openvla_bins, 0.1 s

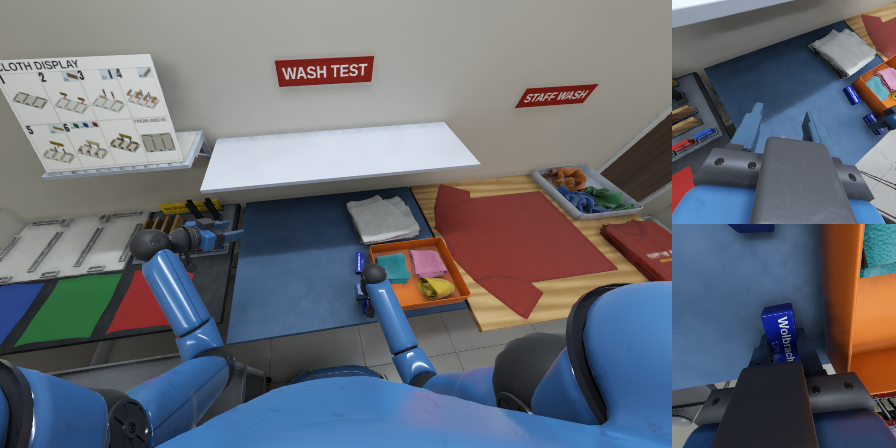R 117 297 873, 0 62 79, 100 -8 6, 36. L -333 19 717, 42 -14 90, 85 42 -33, 58. Base. Head -6 52. Camera 1671, 0 -62 -79

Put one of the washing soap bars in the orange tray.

128 125 125 128 128 128 88 128 128 128 128 128 128 157 128 128 128 128 128
